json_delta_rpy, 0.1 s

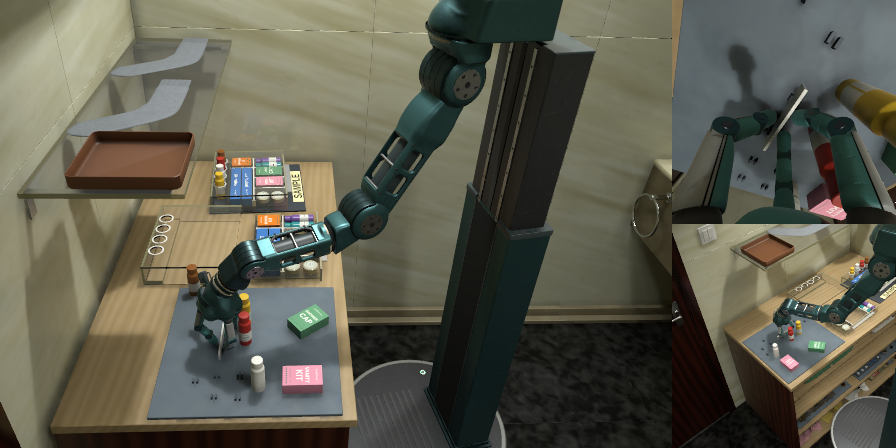R 581 61 29, 1 0 -100, -98 18 -1, 22, tips 0 -19 153, 17 10 152, -16 9 153. Base. Camera 592 1033 1014, -22 -79 -57, -97 24 4

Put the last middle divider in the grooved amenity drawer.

{"arm": {"grip": 0.14}}
